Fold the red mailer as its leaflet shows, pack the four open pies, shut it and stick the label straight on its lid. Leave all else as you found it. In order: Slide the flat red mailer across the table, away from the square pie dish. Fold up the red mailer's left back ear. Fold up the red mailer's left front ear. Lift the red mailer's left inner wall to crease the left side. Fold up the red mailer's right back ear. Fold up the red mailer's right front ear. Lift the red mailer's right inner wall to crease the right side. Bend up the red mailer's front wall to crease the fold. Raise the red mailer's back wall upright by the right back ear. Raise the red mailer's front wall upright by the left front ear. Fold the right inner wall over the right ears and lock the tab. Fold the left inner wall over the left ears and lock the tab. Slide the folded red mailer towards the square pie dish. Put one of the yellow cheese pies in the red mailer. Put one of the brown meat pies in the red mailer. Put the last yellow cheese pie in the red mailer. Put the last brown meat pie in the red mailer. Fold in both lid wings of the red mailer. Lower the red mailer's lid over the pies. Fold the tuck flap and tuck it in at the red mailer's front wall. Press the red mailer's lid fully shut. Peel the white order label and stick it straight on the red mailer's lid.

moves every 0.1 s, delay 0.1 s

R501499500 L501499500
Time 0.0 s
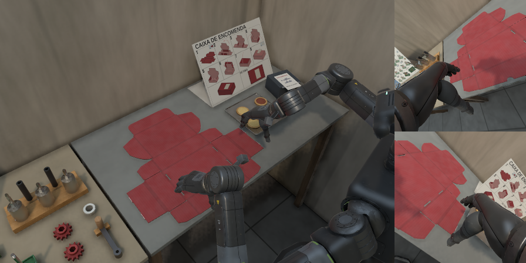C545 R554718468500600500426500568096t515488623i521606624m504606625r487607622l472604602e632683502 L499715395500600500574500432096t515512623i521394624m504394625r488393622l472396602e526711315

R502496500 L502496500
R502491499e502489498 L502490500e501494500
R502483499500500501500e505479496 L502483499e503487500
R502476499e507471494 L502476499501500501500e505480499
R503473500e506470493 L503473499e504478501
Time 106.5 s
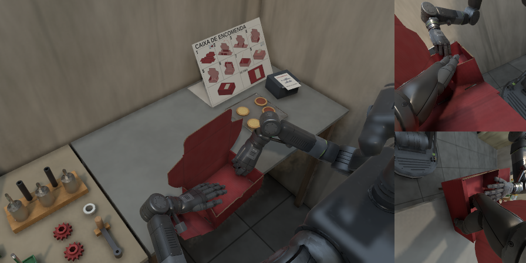C545 R540740444472585544463533413005t518538623i523562624m506554621r490542558l478541553e628714427 L505747399539592507429535439029t552395574i527357596m504347602r483355597l460377585e494719313

Rt499532484i498485495m500489495r500501498
R501502502t499533483i498484494m499488494
R502502502t498534482m498487493
R503502503
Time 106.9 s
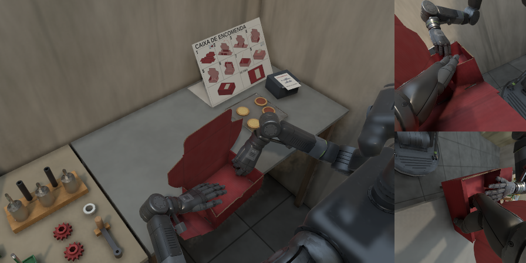C545 R540740444472585544463533413003t518539623i523562624m503552621r490543556l478541551e628714428 L505747399539592507429535439028t551395574i527357596m504347602r483355597l460377585e494719313

hold
Rt498532482i498482493m503489494
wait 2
Rt497532482m503488493l500500499
hold
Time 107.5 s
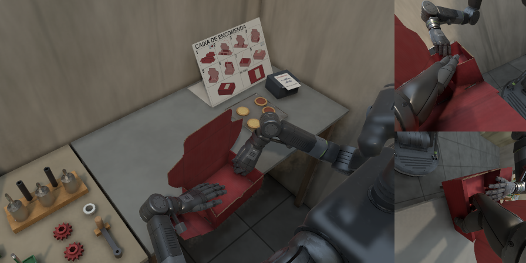C545 R540740444472585544463533413003t518540623i522563624m502552621r490543556l478541551e628714428 L505747399539592507429535439028t551395574i527357596m504347602r483355597l460377585e494719313

R502503502t496531482m502487492
hold
Rt493532482i499485494
R502503503499502499500t491528486i499487496m498488493r500500499
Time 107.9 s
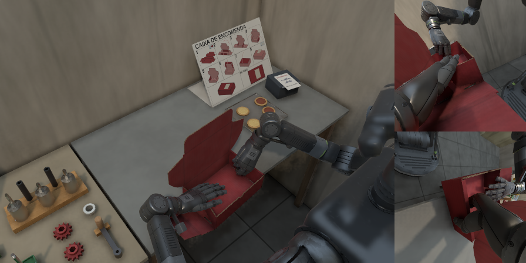C545 R540740444471585544463533413004t520539623i523562624m507554623r490543556l478541551e628714428 L505747399539592507429535439028t551395574i527357596m504347602r483355597l460377585e494719313

R502502503493505500500t489522489i500491497m498490494
R502501504488508502500t488518492i500493498m499492496
R501500504485510503500t490515493i500494498
R501499504484510504500t492513495m500493497
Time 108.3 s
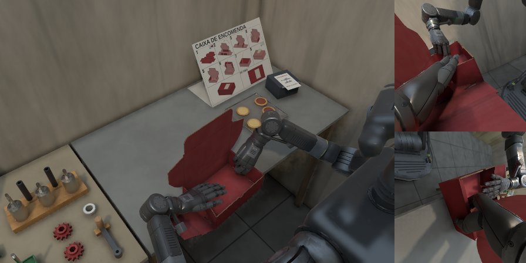C545 R540740445473590535455520413005t516539623i523563624m506556623r490543556l478541550e629715426 L505747399539592506429535439028t551395574i527357596m504347602r483355597l460377585e494719313

R501499504484510504500t492511496i500495499
R501499503484511503500t494510496m500492496
R501502502485512500500t495510496i500497499m500491495
R500506503486513498500i500499500
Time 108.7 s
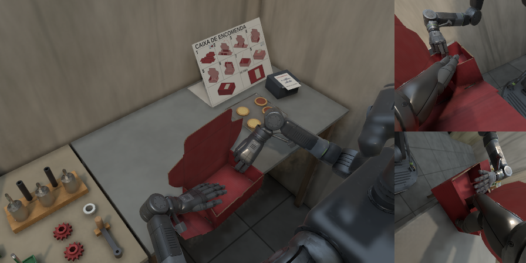C545 R540739444473594520442500419006t512537624i524560624m506556623r490544555l478541550e629717425 L505747399539592507429535439028t551395574i527357596m504347602r483355597l460377585e494719313

R500511503486513497500t498512496i500501500m500492496
R501514504488512496500i499499500m500494497 Lt501500500
R501515505491508497500t506516495i499498499m500499500 Lt501500500
hold
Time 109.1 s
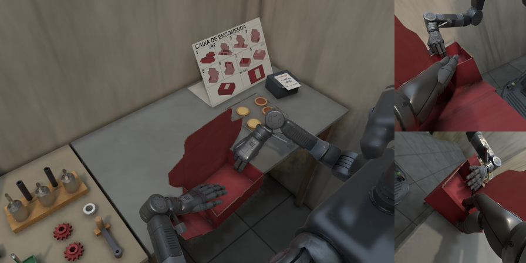C545 R540739444477597511431492428009t509533624i523559624m506554622r490544555l478541550e628717423 L505747398540592506429535439028t551394574i527357596m504347602r483355598l460377585e494718313

R502516506496502498500 Lt499500500
Lt500501500
hold
R503516504 Lt502501501
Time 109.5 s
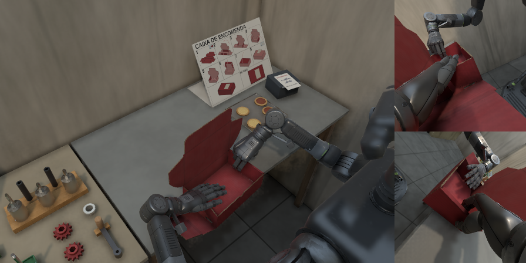C545 R540739444476596512431492428008t512533624i523558623m506555623r490544555l478541550e628717423 L505747398540592506429535439028t550395574i527357596m504347602r483355597l460377585e494718313

Lt501501501
hold
R503519503
R503522503
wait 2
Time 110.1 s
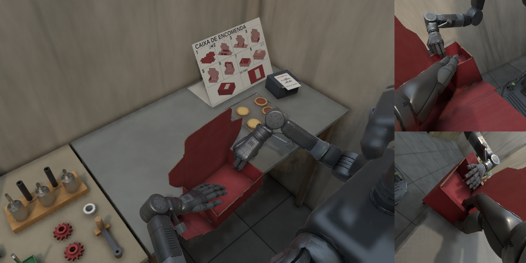C545 R540739444476596512431491428008t512533624i523558623m506555623r490544555l478541550e628717423 L505747398540592506429535439028t550395574i527357596m504347602r483355597l460377585e494718313

Lt502501501
Lt501501501
Lt502501501
Lt501500501
hold
R503518504t502509498m500499500 Lt499500501
R503511504t499500500m500499500
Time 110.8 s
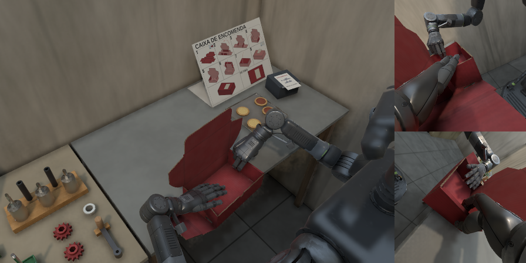C545 R540739444476596512431492428008t512533625i523558623m506555623r490544555l478541550e628717423 L505747398540592506429535439029t552395575i527357596m504347602r483355597l460377585e494719313

R503505503497500497500t500499500i500501500m500501500 Lt499500500
R503501503500498497500t500498500i500502500m500502500 Lt499500500
R502500502505494497500t501498500i500503501m500503500 Lt498499500
R501501501510491498500t501497500i500504501m500503500 Lt497499501
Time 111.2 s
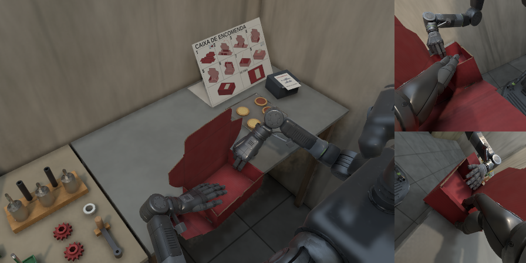C545 R540739445479597514433496426013t512531625i523560623m506557624r490543555l478541550e628717425 L505747399539592507429535439028t552395574i527357596m504347602r483355597l460377585e494719313

R500502499513488498500i500502500m500502499r500500499
R499502497515487498500i500499499m500502499 Lt500501501
R498502497515487498500t500498500i500497500m500502500r500500501l500500501 Lt498500501
R498502497515487499500t501499500i501500501m500504502r500499503l501498503 Lt499501501
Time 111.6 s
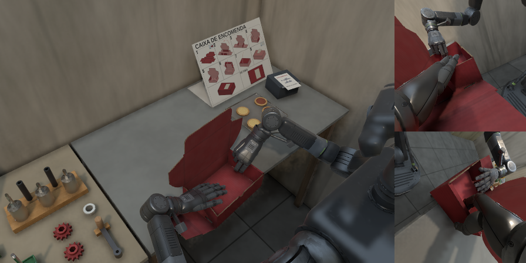C545 R540740444478593529446513417017t512529625i523561623m506560623r490543555l478541550e628715427 L505747399539592507429535439028t551394574i527357596m504347602r483355597l460377585e494719313

R498502498515487499500t502499500i501502502r500496505l500499504e499499502 Lt502502501
R499502498516487498500t502500500r500498506 Lt503502501
R499502498513490498500t502504500i500503501r500498508l501499507 Lt502501501
R500501500508494499500t502509498i500499499m500498499r500500505l501499505 Lt500500501
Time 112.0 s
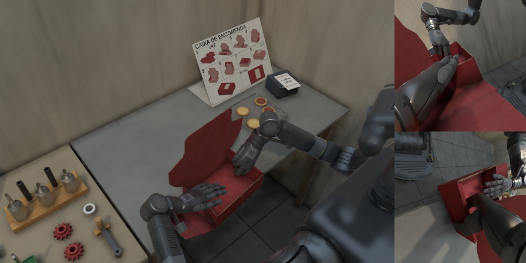C545 R539740444474586543461531413019t514529625i524563625m506563625r490540562l478540555e628714428 L505747399539592506429535439029t552395575i527357596m504347602r483355597l460377585e494719313

R500501501503497500500t501505499i500497500m500497500r500500504l501499504 Lt499500500
R500500501t501510497i499496499m500497499r500500501 Lt499500500
R501500501t502520493i498490497m500493497r500501498l501501498
Rt503528488i498486495m499489495r500500497 Lt499500500
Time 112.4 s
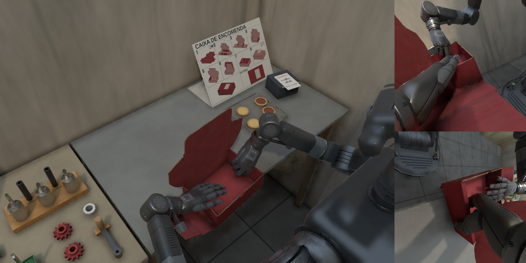C545 R540740445473585545463534413011t516534623i523562625m506559623r490540565l479539559e628714428 L505747399539592506429535439028t551395574i527357596m504347602r483355597l460377585e494719313

R501501501t502527488i498485494m499490495 Lt499499500
Rt502528487i498482493m500493496r500500497l500500498 Lt498499500
R501501501t502531484i497480492m500493496r500500497l500500498
Rt502532483i497479491m500492496l500500498 Lt500501501
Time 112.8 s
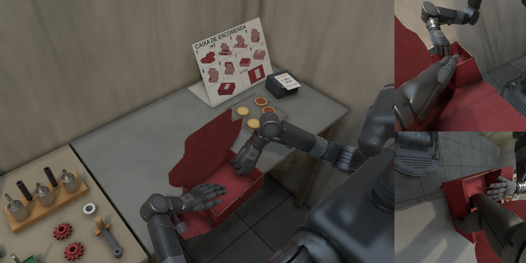C545 R540740445472585545463533413005t518538623i523562625m506554621r490541561l479540556e629714428 L505747399539592507429535439028t550394574i527357596m504347602r483355597l460377585e494719313

Rt501534482i497477491m499490495r500500497l500501498
Rm499489495l500501498 Lt502502501
Lt501501501
Rt500533483r500501498l500501498
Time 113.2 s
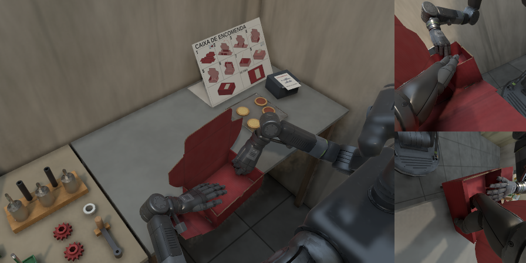C545 R540740445472585544463533413003t518538623i520561625m504553621r490541558l479541553e629714428 L505747399539592506429535439029t551395574i527357596m504347602r483355597l460377585e494719313

hold
Lt500500501
Rt499532482i500478490r499501499l500500499
R500501501500501500500t498530484i500481492m502491495
R501500501494504501500t496526487i499483493m502494496 Lt498500500
R502500502489507502500t492524489i496485495m501497499r500501499 Lt499500500
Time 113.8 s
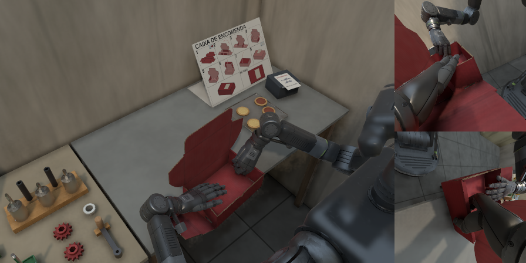C545 R540740445472585544462532413004t520538623i524561625m505552621r490542557l478542551e629714428 L505747399539592506429535439028t552395574i527357596m504347602r483355597l460377585e494719313

R502499502485509503500t492521490i498485494
R501498502484510503500t492519492i499486495m499495498
R500497502484510503500t493517493
R500498502484510503500t493516493i498487495
